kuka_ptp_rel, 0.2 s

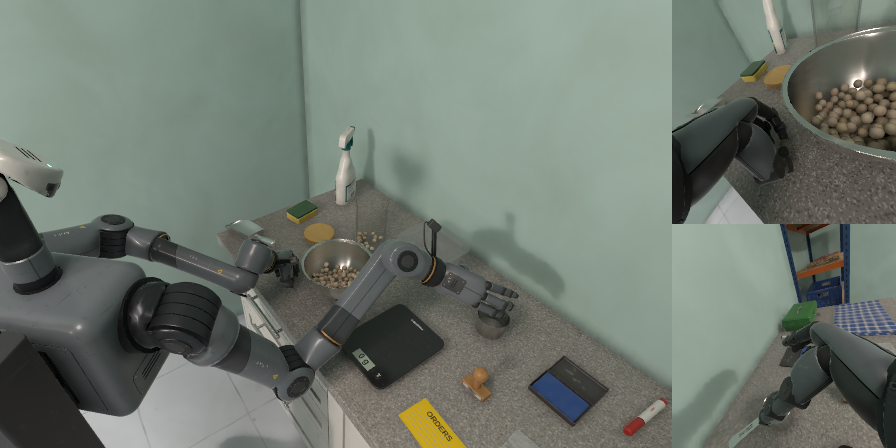R joints 12 25 47 101 -31 -76 100, 366 -769 202, 58 -57 -58, -68 -73 5, 96, tips 17 -13 122, 29 105 124, 6 107 125, -18 107 121. L joints 75 -2 -86 81 32 -79 119, 478 -284 25, 3 -28 -96, -99 -13 1, 0, tips 17 -35 108, 25 -58 109, 6 -44 75, -13 -40 66. Torso joints 690. Camera -339 -554 874, 78 14 -61, 17 -98 0

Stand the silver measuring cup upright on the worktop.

R: PTP_REL {A1 -0.01, A2 -0.03, A3 -0.02, A4 0.08, A5 -0.02, A6 -0.04, A7 -0.01}
L: PTP_REL {A1 0.43, A2 1.86, A3 0.71, A4 2.66, A5 -0.58, A6 0.80, A7 -1.58}
L: GRIP(0.6)
